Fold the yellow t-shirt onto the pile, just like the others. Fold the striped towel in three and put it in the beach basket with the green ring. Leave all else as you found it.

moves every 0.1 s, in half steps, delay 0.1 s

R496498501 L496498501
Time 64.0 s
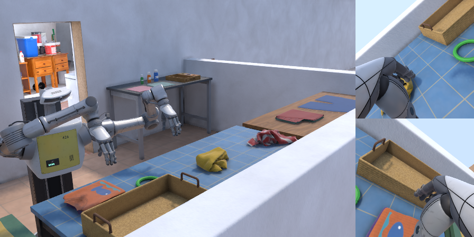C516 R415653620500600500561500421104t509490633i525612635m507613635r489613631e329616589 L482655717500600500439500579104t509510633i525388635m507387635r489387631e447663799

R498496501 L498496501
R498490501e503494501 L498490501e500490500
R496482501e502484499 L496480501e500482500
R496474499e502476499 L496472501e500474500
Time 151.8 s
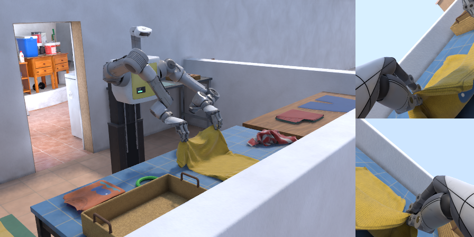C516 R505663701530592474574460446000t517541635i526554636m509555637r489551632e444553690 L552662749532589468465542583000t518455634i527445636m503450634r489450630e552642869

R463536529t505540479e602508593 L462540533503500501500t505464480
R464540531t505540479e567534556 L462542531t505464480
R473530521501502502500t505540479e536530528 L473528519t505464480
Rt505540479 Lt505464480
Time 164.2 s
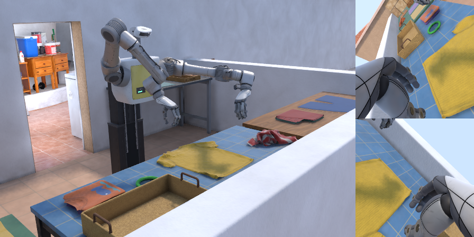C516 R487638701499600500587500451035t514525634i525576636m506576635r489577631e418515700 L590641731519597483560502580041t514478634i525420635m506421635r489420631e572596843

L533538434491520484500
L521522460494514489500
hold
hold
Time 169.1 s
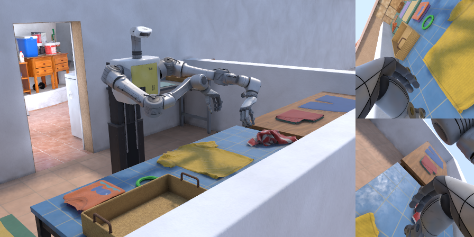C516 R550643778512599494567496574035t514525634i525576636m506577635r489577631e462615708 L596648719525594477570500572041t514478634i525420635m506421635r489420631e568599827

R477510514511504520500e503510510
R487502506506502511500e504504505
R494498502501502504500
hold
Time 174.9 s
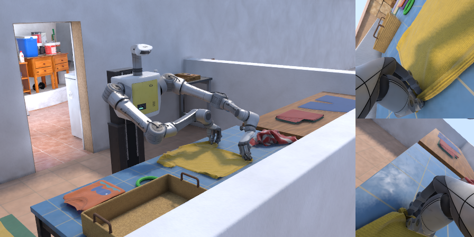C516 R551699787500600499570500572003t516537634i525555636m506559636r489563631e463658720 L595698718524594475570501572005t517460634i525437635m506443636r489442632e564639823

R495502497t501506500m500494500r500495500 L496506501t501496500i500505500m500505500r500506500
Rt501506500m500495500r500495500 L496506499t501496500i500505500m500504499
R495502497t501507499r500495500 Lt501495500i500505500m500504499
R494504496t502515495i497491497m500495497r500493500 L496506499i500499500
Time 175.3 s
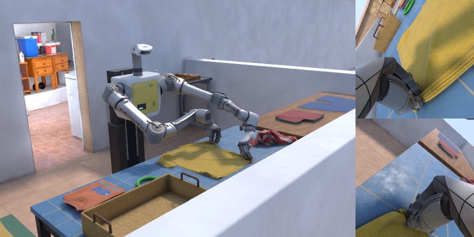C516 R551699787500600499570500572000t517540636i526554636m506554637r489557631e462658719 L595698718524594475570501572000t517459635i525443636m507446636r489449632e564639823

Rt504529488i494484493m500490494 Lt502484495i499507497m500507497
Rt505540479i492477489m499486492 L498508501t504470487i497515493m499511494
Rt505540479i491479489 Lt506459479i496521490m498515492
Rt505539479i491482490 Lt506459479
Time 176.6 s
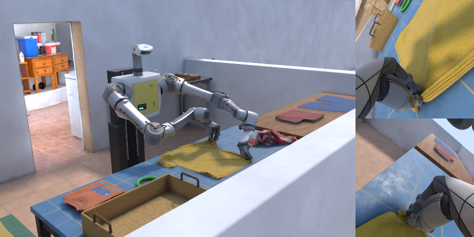C516 R549692785504600504570494572000t517543635i526553635m507554637r489551631e460658716 L594697717528594481569494572000t517457635i524444636m506446637r489449632e564637822

R473448475510500491500t505538480 L486474490509502489500t505460479
R469452470510500491500t505538480 L484478488510500491500t505461479
R465456465510500491500t505538480 L482478485510500491500t505461479
R462460460510500492500t505538480 L481480481510500491500t505461479
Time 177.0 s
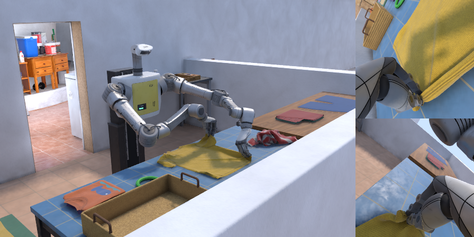C516 R544682780512599511569484571000t517543635i526553635m507554637r489551631e453658709 L592693715535593487568484571000t517457635i524444636m506447637r489449632e564633819

R459462457510498492500t505538480 L479482481510500491500t505461479
R455468453510498491500t505538480 L479484481510500491500t505461479
R452474450510500491500t505538480 L477486480510500491500t505461479
R459482457508500493500t505538480 L479490481508500493500t505461479
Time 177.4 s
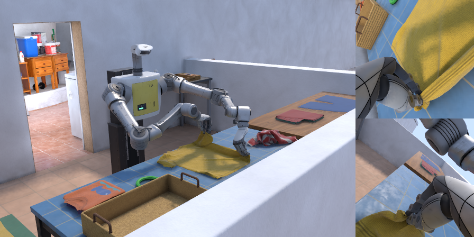C516 R536674770518597518567474569000t517543635i526553635m507553637r489551631e442659700 L589689711541591494567474569000t517457635i524444636m506447637r489449632e563630814

R476490476t505538480 L489494491t505461479
Rt505538480 L496496499501500497500t505461479
Rt505538480 Lt505461479
Rt505538480 Lt505461479
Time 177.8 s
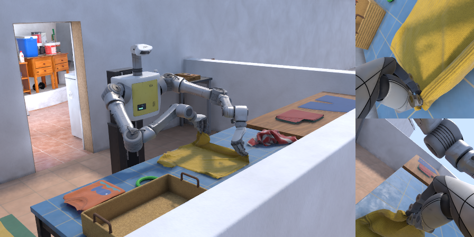C516 R531672766521596521567471569000t517543635i525552635m507553637r489551631e434659695 L587688709544590497566470569000t517457635i524444636m506447637r489449632e561628810

R498498501t505538480 Lt505461479
R497498499502500499500t505538480 Lt505461479
Rt505538480 L496498501t505461479
Rt505538480 Lt505461479
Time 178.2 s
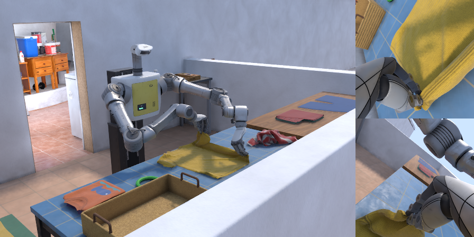C516 R531672766521595522567470568000t517543635i525553635m507553637r489551631e434659695 L587688709544590497566470569000t517457635i524444636m506447637r489449632e561628810

Rt505538480 L497498503t505461479
Rt505538480 Lt505461479
Rt505538480 L496498501t505461479
Rt505538480 Lt505461479
R496498501t505538480 Lt505461479
R482494483503500497500t505538480 L491492492503500497500t505461479
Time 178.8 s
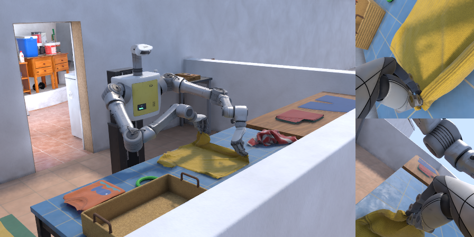C516 R531672766521595522567470568000t517543635i525553635m507553637r489551631e434659695 L587688709544590497566470569000t517457635i524444636m506447637r489449632e561628810

R462490462506500494500t505538480 L484488482506500494500t505461479
R447492448508500491500t505538480 L476488476508500491500t505461479
R444498445510500491500t505538480 L473494475510500491500t505461479e476488457
R449508445510498491500t505538480 L476498478510500491500t505461479e474488454
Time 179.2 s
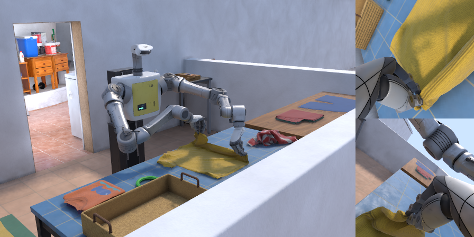C516 R525671759525594525565465567000t517543635i525552635m507553637r489551631e424660691 L584687706547588500565465567000t517457635i524444636m506447637r489449632e559627806

R452514448510498491500t505538480 L479504480510502491500t505461479e472490452
R455518452510500491500t505538480 L481506481510500491500t505461479e469498455
R455524453510500492500t505538480 L479508481510500491500t505461479e467502456
R459530457510500492500t505538480 L480508483510500491500t505461479
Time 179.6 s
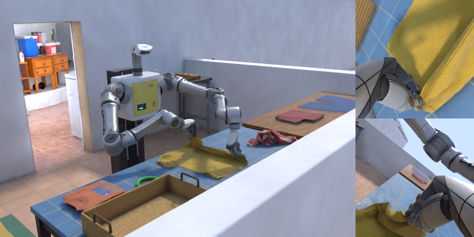C516 R515673748531589532562455564000t517543635i525552635m507553637r489551631e405662688 L580688702553584506563456564000t517456635i524444636m506447637r489449632e554625798

R462534460510500491500t505538480 L482510485508500491500t505461479
R467538464508500491500t505538480 L484514488508500491500t505461479
R472542471508500493500t505538480 L486516490510500491500t505461479
R476546476510500492500t505538480 L489518491510500491500t505461479
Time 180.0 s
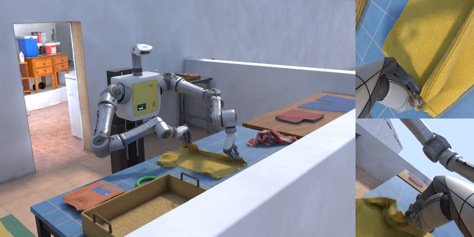C516 R507681739537585538559447561000t517543635i525552635m507553637r489551631e390665689 L577690698559580512559448561000t517456635i525444636m506447637r489449632e548625790

R479550481510500491500t505538480 L489518493510500491500t505461479
R486552488510500491500t505538480 L492520496509500489500t505461479
R492552494508498493500t505538480 L496520499509500489500t505461479
R496536499505498496500t505538480 L497512503t505461479
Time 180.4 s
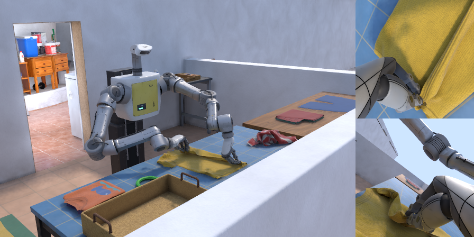C516 R503691734543579544555438557000t517542635i525552635m507553636r489551631e382672695 L575695696564574518555439557000t517456635i525444636m506447637r489449632e541627783

Rt505538480 Lt505461479
Rt505538480 Lt505461479
Rt505538480 L499498504t505461479
Rt505538480 Lt505461479
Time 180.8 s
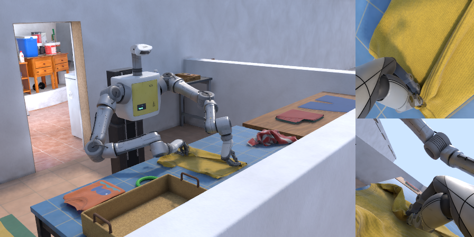C516 R502696734544577546553436555000t517543635i525552635m507553636r489551631e382675698 L575696696566572519553436555000t517456635i525444636m506447637r489449632e539628782

Rt505538480 Lt505461479
Rt505538480 Lt505461479
Rt505538480 L500496506t505461479
R503498503t505538480 L501496508t505461479
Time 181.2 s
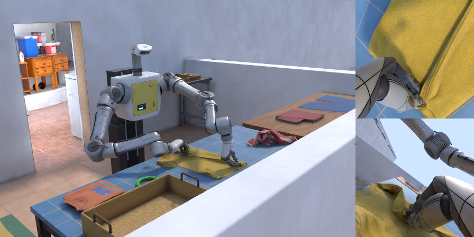C516 R502696734544577546553436556000t517543635i525552635m507553636r489551631e382675697 L575697695566572519553436555000t517456635i525444636m506447637r489449632e538628781

Rt505538480 L501498508t505461479
Rt505538480 Lt505461479
Rt505538480 Lt505461479
Rt505538480 Lt505461479
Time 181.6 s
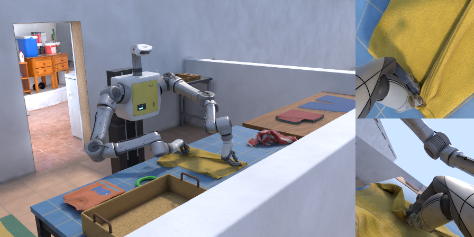C516 R503696734544577546553436556000t517543635i525552635m507553636r489551631e382675697 L575696696566572519553436556000t517456635i525444636m506447637r489449632e539628782

R499498504t505538480 Lt505461479
R496498508t505538480 Lt505461479
R490498509t505538480 L497496503t505461479
R489498510t505538480 L496496501t505461479
R489498510t505538480 Lt505461479
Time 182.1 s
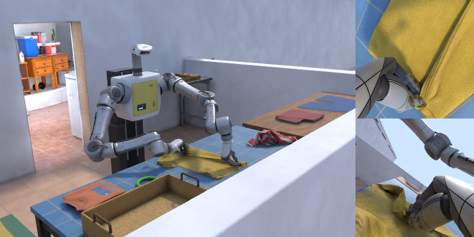C516 R502696735544577546553436555000t517543635i525552635m507553636r489551631e381675698 L575696696566572519553436556000t517456635i525444636m506447637r489449632e539628782

R490498509t505538480 L497498503t505461479
R492498509t505538480 Lt505461479
Rt505538480 Lt505461479
R497498505t505538480 Lt505461479
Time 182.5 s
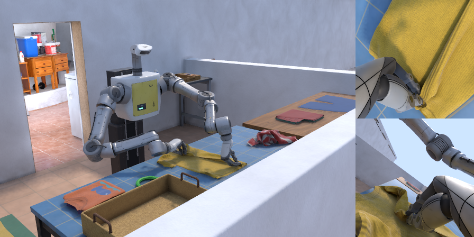C516 R500696736544577546553436556000t517543635i525552635m507553636r489551631e379675698 L574696696566572519553436556000t517456635i525444636m506447637r489449632e539628782

Rt505538480 Lt505461479
Rt505538480 Lt505461479
Rt505538480 Lt505461479
Rt505537481i494480490m499488493r500501500 Lt505463480i496521490m500513492r500499500
Rt502523489i497492496m499497495r500507501 L499496503t502477489i498510494m501504495r500493500
R501496502t499501497i500508499m500513500r500515501 Lt499500497i500492500m501489498r500481502
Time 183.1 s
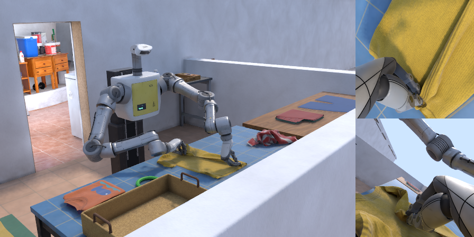C516 R499696737544577546553436556000t517543635i525552635m506553636r489551631e379675698 L575696696566572519553436556000t517456635i525443636m505447637r489449632e539628782

R498496501t498487500i500516501m501516500r500517501 L497496503t498514500i500486500m502485500r500481500
R498496501t497483501i500518501m501515500r500511499 L497496503t497518501i500486500m500485500
Ri499514500m500509500r500508499 L499494503m500489501r500494499
R499496503t499495500i499504499 Lt499505500i500497500m500495500
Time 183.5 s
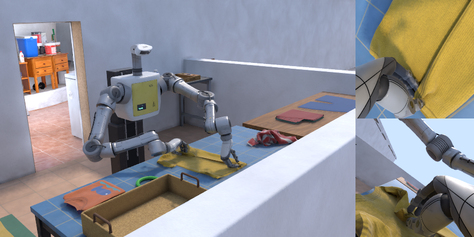C516 R499695736544577546553436555018t516534634i526568636m506568636r489568632e379675698 L574696695566572519553436555017t516466634i525431636m507433635r489430632e539628781

Rm500501500 Li500499500
Rt500501500 Li500499500
hold
R501498502
hold
L497496503
R495496497 L493494498
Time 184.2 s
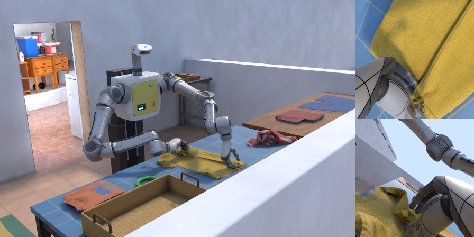C516 R499695736544577546553436556026t515529634i525572635m507572635r489572631e379674698 L574696695566572519553436555026t515471634i525428635m507428635r489427632e538627781

R489492491 L487492494
R486490488 L484492490i500500501
R486490488 L484490490i500501500
R486490488 L487490492
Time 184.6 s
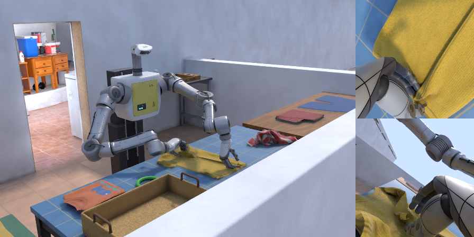C516 R497694734544577546553436555026t515529634i525572635m507572635r489572631e377673697 L572695693566572519554436555027t515471634i525427635m507428635r489427632e536627779

R487488485 L485488492
R488472477496500506500 L487474504495498510500
R491456465487502513500 L489454518490496520500
R494446462482500514500 L494442527485496526500
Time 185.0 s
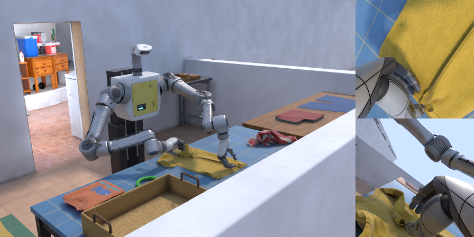C516 R495692731544577546554437556026t515529634i525572635m507572635r489572631e374670695 L569693691566573519554437556026t515471634i525429635m507428635r489427632e536625778

R494444462482500516500 L492440528483496526500e558476549
R491444461484500516500 L492440526485496526500
R491444459484500516500 L489438525486496528500
R491444459484500516500 L490440526486496528500
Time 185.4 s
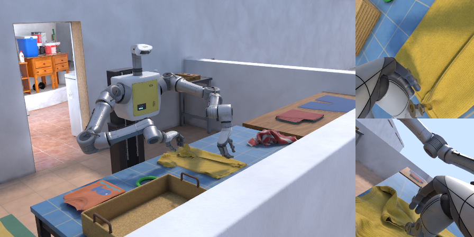C516 R493681722535587536560450562026t515529634i525572635m507572635r489572631e375656686 L567682695551585512562453563026t515471634i525429635m507428635r489427632e549620790

R495446458482500516500 L490440528486494528500
R509450451481502512500 L484442543489492525500
R525454441480506509500 L475442559492488521500
R534454436482506508500 L472442568494484519500
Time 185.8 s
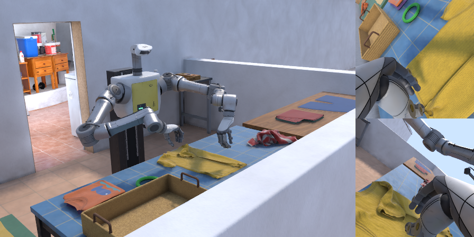C516 R491669710524594523566467568026t515529634i525572635m507572635r489572631e379644680 L563668701532595504567474570026t515471634i525429635m507428635r489427632e558619801

R536454436481506506500 L468442571495484518500e537486570
R536456436479506507500e547452483 L468442571496484520500
R533456434479508507500 L468440569496484520500
R535454434479508507500 L468442569496484520500
